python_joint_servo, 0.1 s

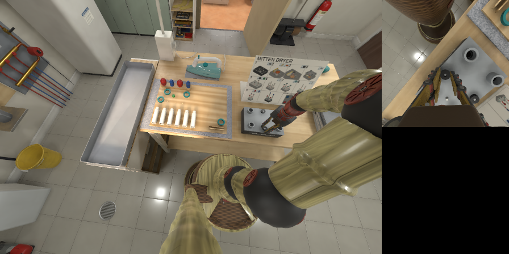R joints 37 -7 34 114 0 38 -168, 354 -245 84, 0 0 -100, 76 65 0, 26. Torso joints 216. Base. Camera 33 192 797, 38 2 -92, 6 -100 0
arm.servo_j([0.651, -0.116, 0.596, 1.994, 0.001, 0.665, -2.927])
arm.gripper.move(0.026)
torso.move(0.216)
base.move(0.000, 0.000, 0.000)

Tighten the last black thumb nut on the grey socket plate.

arm.servo_j([0.652, -0.118, 0.596, 1.996, 0.001, 0.667, -2.623])
arm.gripper.move(0.000)
